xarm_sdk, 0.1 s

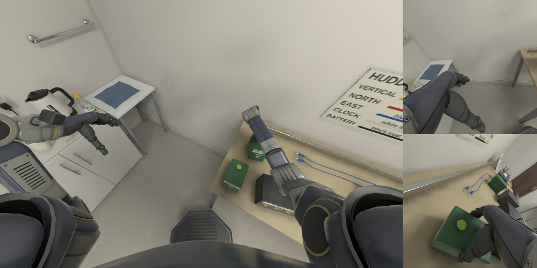R 514 -351 103, -1 1 -100, -32 -95 0, 87, tips 10 -4 124, 24 99 126, 5 96 125, -10 40 58, -21 40 53. L 372 302 390, 0 -34 -94, -100 0 0, 96, tips 15 12 123, 21 -106 124, 4 -106 125, -13 -107 122, -28 -104 102. Base. Camera 106 -1 767, 58 -1 -81, -2 -100 0
right.set_servo_cartesian([514.5, -351.4, 102.5, -179.9, 0.9, -18.5])
right.set_gripper_position(767)
right.move_thumb(9.9, -3.9, 124.3)
right.move_index(23.6, 99.2, 126.0)
right.move_middle(5.4, 96.4, 125.5)
right.move_ring(-9.5, 40.4, 58.0)
right.move_little(-21.0, 39.9, 52.5)
left.set_servo_cartesian([371.7, 302.1, 390.2, -179.8, -19.7, -90.3])
left.set_gripper_position(850)
left.move_thumb(15.1, 12.0, 123.1)
left.move_index(21.1, -105.7, 124.2)
left.move_middle(4.0, -106.2, 125.3)
left.move_ring(-12.5, -106.9, 121.5)
left.move_little(-28.1, -104.4, 102.2)
base.move(0.0, 0.0, 0.0)

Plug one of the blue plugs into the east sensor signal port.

right.set_servo_cartesian([528.5, -353.4, 107.2, -180.1, -0.2, -22.5])
right.set_gripper_position(638)
right.move_thumb(17.9, 32.2, 126.3)
right.move_index(22.7, 82.7, 128.5)
right.move_middle(5.8, 78.0, 123.5)
right.move_ring(-10.4, 41.2, 56.6)
right.move_little(-20.9, 40.8, 52.0)
left.set_servo_cartesian([372.0, 302.1, 389.7, -179.9, -19.8, -90.3])
base.move(0.1, 0.1, 0.0)
